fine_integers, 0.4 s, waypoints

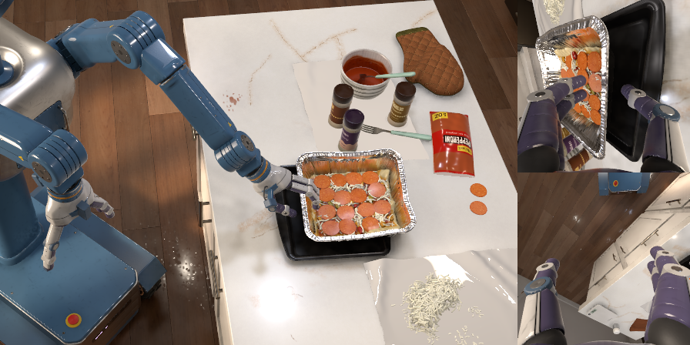R 549 -225 1244, 0 0 -100, 0 100 0, 126, tips 0 -75 146, 12 74 147, -12 74 147. L 763 249 977, 63 31 -71, -57 -44 -70, 50, tips 0 35 146, 12 -33 147, -12 -33 147. Camera 1214 -683 2479, -32 51 -80, 81 58 5
54885,-22497,124432,-1,-31381,0,12610,0,-7488,14559,1151,7361,14675,-1152,7361,14675,76268,24906,97706,-21631,11401,-5854,5030,0,3458,14550,1152,-3282,14671,-1151,-3283,14671

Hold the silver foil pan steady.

54822,-22500,124471,0,-31398,2,12610,0,-7487,14560,1152,7360,14675,-1152,7360,14675,77185,25359,96630,-21594,11394,-5894,5071,0,3456,14556,1151,-3380,14673,-1151,-3381,14673
